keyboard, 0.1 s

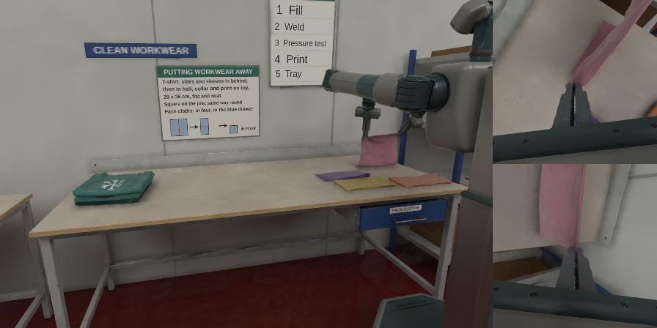R 919 281 1798, -14 75 65, -16 -66 73, 3. L 695 278 1755, 10 95 30, 84 9 -54, 4. Base. Camera 1285, 0 24 97, 100 2 0

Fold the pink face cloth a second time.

R> d2 f9 s9 L> d3 f10 s10 k1
